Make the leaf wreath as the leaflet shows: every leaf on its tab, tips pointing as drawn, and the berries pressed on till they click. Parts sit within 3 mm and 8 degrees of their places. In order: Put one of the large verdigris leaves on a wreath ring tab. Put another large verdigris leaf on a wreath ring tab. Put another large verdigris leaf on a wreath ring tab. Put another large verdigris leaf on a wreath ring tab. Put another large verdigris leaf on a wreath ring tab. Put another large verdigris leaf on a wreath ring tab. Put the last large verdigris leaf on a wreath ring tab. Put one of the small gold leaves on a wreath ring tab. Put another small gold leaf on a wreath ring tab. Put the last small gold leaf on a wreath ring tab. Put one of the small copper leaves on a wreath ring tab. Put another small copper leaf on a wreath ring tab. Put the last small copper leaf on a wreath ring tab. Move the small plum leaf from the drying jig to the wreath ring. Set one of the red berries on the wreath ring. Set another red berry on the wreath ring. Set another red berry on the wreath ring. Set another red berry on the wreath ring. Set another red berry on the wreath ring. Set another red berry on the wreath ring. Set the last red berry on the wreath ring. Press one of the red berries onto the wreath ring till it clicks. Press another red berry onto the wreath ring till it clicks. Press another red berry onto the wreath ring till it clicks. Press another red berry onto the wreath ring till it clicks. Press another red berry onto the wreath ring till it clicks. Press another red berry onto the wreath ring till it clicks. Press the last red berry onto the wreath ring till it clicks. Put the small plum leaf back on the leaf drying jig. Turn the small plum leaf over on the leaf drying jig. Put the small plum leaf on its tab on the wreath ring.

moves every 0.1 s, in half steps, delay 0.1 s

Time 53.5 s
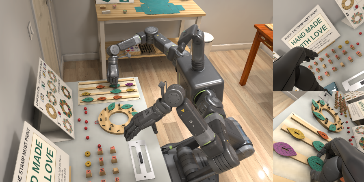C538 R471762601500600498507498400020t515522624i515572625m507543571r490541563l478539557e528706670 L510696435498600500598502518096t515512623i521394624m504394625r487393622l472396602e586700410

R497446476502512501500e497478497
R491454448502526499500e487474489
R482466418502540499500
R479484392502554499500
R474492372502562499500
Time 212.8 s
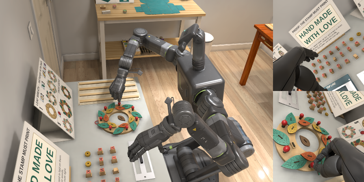C538 R480754551499600498459498409000t514541624i517552626m507543569r490541561l478540555e508701651 L514696411497600500598502518096t515512623i521394624m504394625r487393622l472396602e595702410

R502512501t501505499
R501514502i501494498m500500499
R501518504499500498500t502506499i501493498
R501522504
R501526504
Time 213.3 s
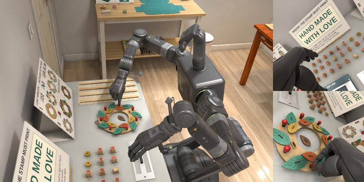C538 R480755551499600497459497409000t513541624i518551626m507543568r490541561l478540555e508702651 L515696411497600500598503518096t515512623i521394624m504394625r487393622l472396602e595702410

R499500502500500500500i500496499
Rt502507498i500494498
R499500502t502506499i499497499m500500501
Rt502506499m500500502r500500501l501500501
R501502504m500500503r500500502l501499502
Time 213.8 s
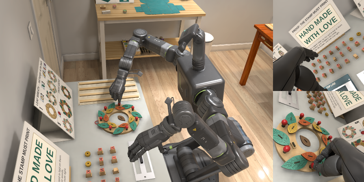C538 R480755551499600497459497409000t513540625i517550625m507543568r490541561l478540555e508702651 L514696411498600500598502518096t515512623i521394624m504394625r487393622l472396602e595702410

Ri501496499
R501500504501500498500l500500501
R501486504
R502476501500498500500
R512476497498492501500
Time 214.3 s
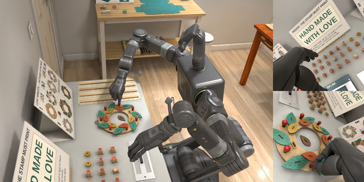C538 R481754551500600498459498409000t513541625i517551626m507543571r490541563l479540557e508702651 L514696411497600500598503518096t515512623i521394624m504394625r487393622l472396602e595702410

R525486493500484500500
R538494487500474500500
R547498482500466500500
R553500481500462500500
R553498481500462500500e489498484
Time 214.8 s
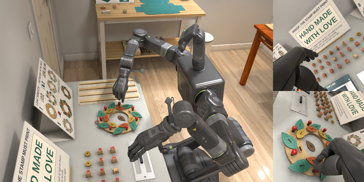C538 R487751548500600498475498403000t513541625i517551626m507543571r490541563l479540557e507702650 L514696411497600500598503518096t515512623i521394624m504394625r487393622l472396602e595702410

R552498479498462501500i500496499
R550498479498464501500
R543506483500468500500t502505498
R531510491500476500500i501497499
R516508497t502504498
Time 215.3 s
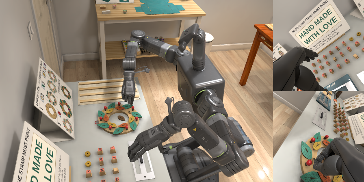C538 R499751543500600497505497400000t513541625i517551626m507543571r490541563l479540557e504702646 L514696411497600500598503518096t515512623i521394624m504394625r487393622l472396602e595702410

hold
Rt502503499i500501500m500500501r500500501l500500501
Ri500501500m500500502r500500502
Rt501503499l500499502
Ri500501500
Rt501503499m500500501r500499501
R502498501
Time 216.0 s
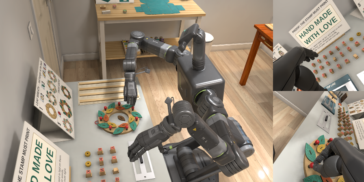C538 R501753543500600497510497401000t513539625i518550625m507543573r490540565l478539559e504703645 L514696411497600500598503518096t515512623i521394624m504394625r487393622l472396602e595702410

Rt501504499
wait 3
R501500502
R501504502
R502510501t501503499
R502512501i500502500
R502512501
R501510502502500499500t502505499i500501500
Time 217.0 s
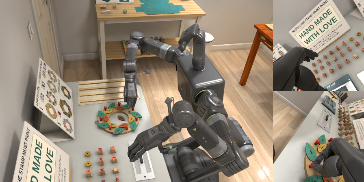C538 R501754542500600497510497401000t513539625i518550625m507543573r490540566l478539559e504704645 L514696411497600500598502518096t515512623i521394624m504394625r487393622l472396602e595702410

R501514502
R501518504i499500500m500500499r500500499
R501522504i499501500
R501526504
R499498502t502506499i500499500
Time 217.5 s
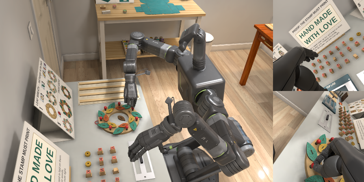C538 R501755542500600497510497401000t513539625i517549625m507543573r490540565l478539559e503705644 L515696411497600500598503518096t515512623i521394624m504394625r487393622l472396602e595702410

R499498502t503509498i501495498l501501499
Rt502507499i500499500m500500499r500501499l501501498
R501502502498500501500t502509498i500495498m500500498r500501498
Rm500500497r500500497l500500498
Rm500500497r499500497l500500498
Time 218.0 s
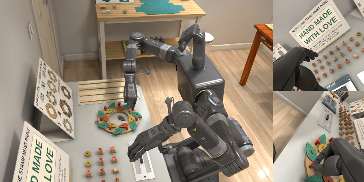C538 R501755542501600498511498401000t513540625i517551625m507543572r490541564l479540557e503705644 L514696411497600500598502518096t515512623i521394624m504394625r487393622l472396602e595702410

R501494502t502508498
R501480502r500501499
R501474502m500500499l500500499
hold
Ri501494498
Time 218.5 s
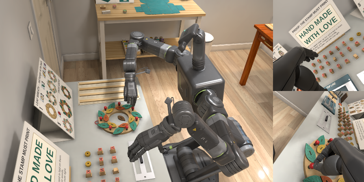C538 R501752542500600497511497401000t513541625i517551625m507543569r490541561l479540555e503704645 L514696411498600500598502518096t515512623i521394624m504394625r487393622l472396602e595702410

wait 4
Rt502506498i501494498
hold
Ri501495499
hold
R498498501500496500500t502505498i501495498
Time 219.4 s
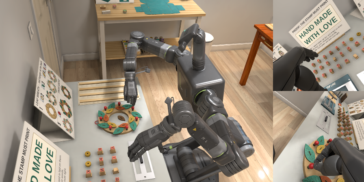C538 R501751542500600498511498401000t513542625i517552626m507543568r490541561l478540555e503703645 L514696411497600500598503518096t515512623i521394624m504394625r487393622l472396602e595702410

R495498497500488500500t502504498i501497499m500500501r500500501l501500501
R488498493500476500500t502501499i500501500m500500503r500500502l501500502
R479498485500462500500i500503500m500500504r500499503l500500503
R471498479500448500500t501503499i500502500m500500504r500499503
R466500476500438500500t501504499i500501500l500500502e465518431
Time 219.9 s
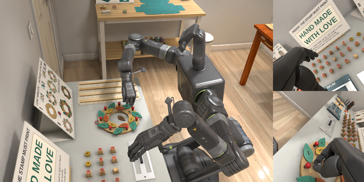C538 R498751540501600498529498404000t514539625i518550625m507543572r490541563l479540557e501705641 L514696411497600500598503518096t515512623i521394624m504394625r487393622l472396602e595702410

R466500475500436500500e468516424
R466502476498438501500e469514422
R474504481498450501500e476512430
R480510487500464500500
R490508493501478502500
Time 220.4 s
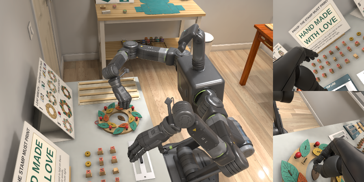C538 R490753534502600498571497429000t513539625i518549625m507543573r490540565l479540559e494710624 L514696411498600500598502518096t515512623i521394624m504394625r487393622l472396602e595702410

R498512499i500502500
R501508502
R501504504500500500500
hold
hold
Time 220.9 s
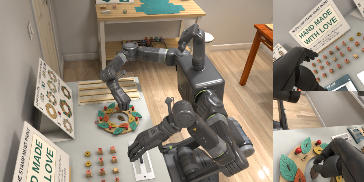C538 R489755533502600499576497434000t513539625i518549625m507543573r490540565l479540559e493711619 L514696411497600500598503518096t515512623i521394624m504394625r487393622l472396602e595702410

hold
hold
hold
Rt501503499
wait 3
Rt501504498
hold
Rt501505499i500501500m500500499
Rt501506499i500500499m500500498r500500499l500500499
R502504501m500500497r500501498l500500498
R502518499t501504498i500502500m500500499
R502530499t501503499i500503501r499500500l501500500
R502534499i500502500m500500501
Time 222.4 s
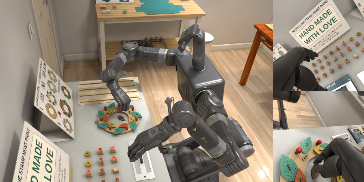C538 R489756533502600499575497434000t513539624i518549625m507543571r490541563l478540557e493712619 L514696411497600500598503518096t515512623i521394624m504394625r487393622l472396602e595702410

R502528501t501505498i500500499
Rt501505498m500500499r500500499l500500499
Rt501504499i500501500
R501498502t501505499i500501500
Rm500500499r500501499l500500499
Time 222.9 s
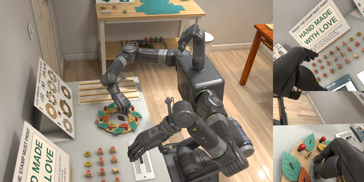C538 R489762533502600499575497434000t513539624i518549625m507543570r490540562l479540557e493715619 L514696411497600500598503518096t515512623i521394624m504394625r487393622l472396602e595702410

Rt501504499i500502500
hold
Rm500500501r500500501l501500500
Ri500502500l501500501
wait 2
R501502502i500502500
R501506502
R501510502t501503498
R502510501
Rt501504499i500502500
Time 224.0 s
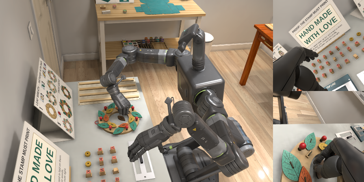C538 R489763533502600499575498434000t513539624i518549625m507543571r490541563l479540557e493716619 L514696411497600500598502518096t515512623i521394624m504394625r487393622l472396602e595702410

Rt501505499i500501500m500500499r500500499l500500499
Rm500500498r500500498
Rl500500499
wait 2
Ri500502500l501501499
Rt501504499i500502500
Ri500502500
Ri500502500
R498498499
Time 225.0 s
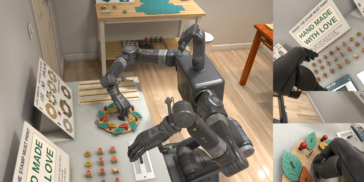C538 R489764533502600499575497434000t513539624i518549625m507543569r490541561l479540555e493716619 L514696411497600500598502518096t515512623i521394624m504394625r487393622l472396602e595702410

R492498494t501503498
R490498488
R490498488i500502500e497494482
R488498489t501504499i500502500e497492482
R488498489i500502500
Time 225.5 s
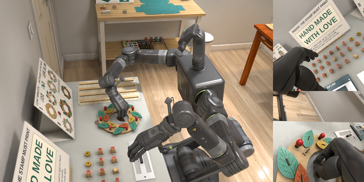C538 R487764530502600499575497434000t513538623i519549625m507543569r490541561l479540555e492716616 L514696411497600500598502518096t515512623i521394624m504394625r487393622l472396602e595702410

R494498493i500502500
R499492498i500502500
R503482503i500502500
R503472503i500502500
R501456504i500502500
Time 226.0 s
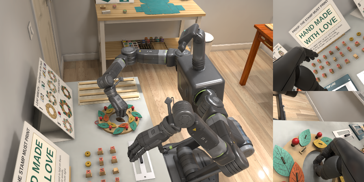C538 R486762529502600499575497434000t513539623i519549625m507543569r490541561l479540555e492715614 L514696411498600500598502518096t515512623i521394624m504394625r487393622l472396602e595702410

R501438502i500502500
R502444501i500502500
R502470501i500502500
Ri500502500
Ri500502500
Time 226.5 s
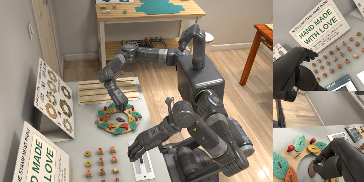C538 R486752529502600499575498434000t513539623i519549625m507543569r490541561l479540555e492711614 L514696411497600500598503518096t515512623i521394624m504394625r487393622l472396602e595702410

Ri500502500
Rt500501499i500503500
Rt501497500i499513503
Rt500476504i498533504m500500502r500500501
Rt501461503i498549500m500500504r500500502l500500502
Rt501456498i499544495m500500505r500500503l501499503
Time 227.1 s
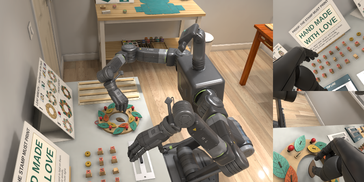C538 R486753529502600499575498434018t513524626i517571629m507543570r490541561l479540555e492711614 L514696411497600500598502518096t515512623i521394624m504394625r487393622l472396602e595702410

Ri499525495l500499504
Rt501485496i499513496r500500502
Rr500500502
Ri499502499
R501498502500502500500t500508501i499496501r500499501
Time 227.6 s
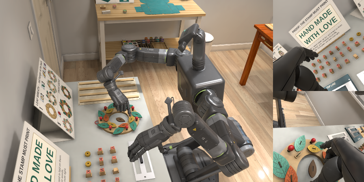C538 R486753529502600499575497434073t515487622i516607623m507543574r490541565l479539559e492711614 L514696411497600500598503518096t515512623i521394624m504394625r487393622l472396602e595702410

R501496502501510502500t500515502i500491502
R500496500501524502500t500515500i500487502e503488518
R499496496501542502500t500513494i500486496
R496496495500558500500t501513486i500488492
R496496495500570500500t501511484i500489485
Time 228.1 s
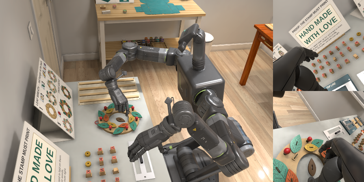C538 R485752528501600499561499421044t515507620i515588623m507543574r490540566l479539559e492709618 L514696411498600500598502518096t515512623i521394624m504394625r487393622l472396602e595702410

R496496495500578500500t501509489i501489487e513466544
R498496492501582502500t501511495i501490492
R497494490499580502500t500504499i500499498
R498498492498574501500t500502499i500497498m500500498r500500498l500500499
R498504494500564500500i501496499m499500500r499500500l500499500
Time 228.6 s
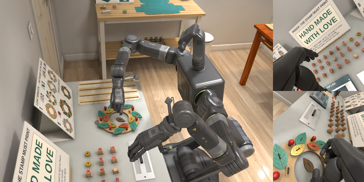C538 R484752526499600499500499400023t516521607i516575608m507543574r490540566l479539559e495701627 L514696411497600500598503518096t515512623i521394624m504394625r487393622l472396602e595702410

R499512496500548500500t501502500i501495500r500500501
R499516496500530500500m500500501r500500501e499484490
R500518500500516500500t500499500i500499500l501500500
R501514502t500501499i500497499m500500498r500500498l501501499
R503508503t500502500i500499500m500500501r500501500l500501500
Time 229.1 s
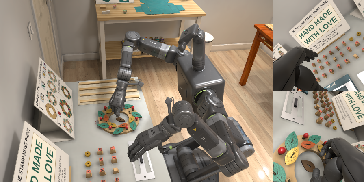C538 R483756525500600500469500405020t517522606i517570608m506543574r490540566l479539559e496695626 L514696411498600500598502518096t515512623i521394624m504394625r487393622l472396602e595702410

Rt500502500i500498500m500500499r500500499
Ri500501500m500500501r500500501l500500501
R501498502i500501500
hold
R501504502499496498500
R501514502499492498500
R500522500500490500500
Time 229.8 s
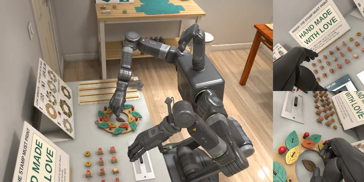C538 R483757525500600500470500405017t517524606i517570607m506543574r490540566l479539560e496696626 L514696411497600500598503518096t515512623i521394624m504394625r487393622l472396602e595702410

R500526500500488500500
R500530500
R501532502500496500500
R503528503
R503520503
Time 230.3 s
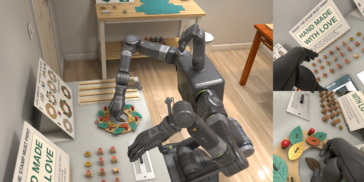C538 R483764525500600500477500403017t517524606i517570607m506543574r490540566l479539560e495701625 L514696411498600500598502518096t515512623i521394624m504394625r487393622l472396602e595702410

hold
R501502502
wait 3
R502498501
R502502501
R502508501
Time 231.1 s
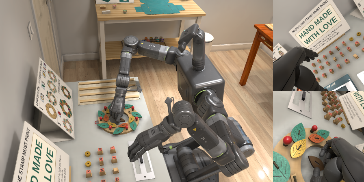C538 R483767525500600500477500403017t517524606i517570607m506543574r490540566l479539560e494703625 L514696411497600500598503518096t515512623i521394624m504394625r487393622l472396602e595702410

R502510501
R501506502
R501502502
hold
hold
